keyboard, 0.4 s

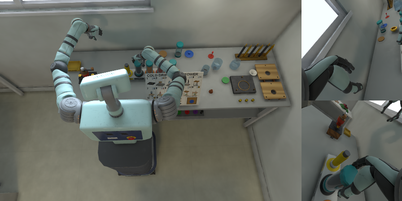R -108 1242 846, 4 100 -2, -85 4 52, 65, tips 13 1 105, 18 78 106, 3 79 105. L -380 1060 949, 0 100 0, -53 0 -85, 40, tips 13 -13 105, 18 -66 105, 4 -65 105. Base. Camera 1419, -1 92 40, 100 1 0

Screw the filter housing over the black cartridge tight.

R> d1 w2 i1 q38 j1 x12 thumb 0 8 0 index 0 -6 0 middle 0 -5 0
